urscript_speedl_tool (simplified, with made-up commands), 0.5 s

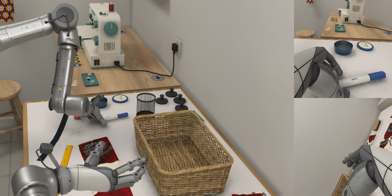R -45 556 801, 47 -5 88, 87 16 -46, 104, tips 9 -10 133, 25 112 135, 7 113 135, -11 113 131. L -158 810 1408, 55 78 30, 47 0 -88, 21, tips 15 -24 123, 17 -77 123, 7 -47 81, -11 -43 72. Camera 820, 2 45 89, 100 -4 0

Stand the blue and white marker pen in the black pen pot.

right: speedl(in_tool([0.000, 0.000, 0.000, 0.00, 0.00, 0.00]), a=5)
right: rq_move(0)
right: set_thumb([0.000, 0.000, 0.000])
right: set_index([0.000, 0.000, 0.000])
right: set_middle([0.000, 0.000, 0.000])
right: set_ring([0.000, 0.000, 0.000])
left: speedl(in_tool([-0.003, 0.002, 0.007, 0.00, 0.00, 0.00]), a=5)
left: rq_move(202)
left: set_thumb([0.000, 0.000, 0.000])
left: set_index([0.000, 0.000, 0.000])
left: set_middle([0.000, 0.000, 0.000])
left: set_ring([0.000, 0.000, 0.000])
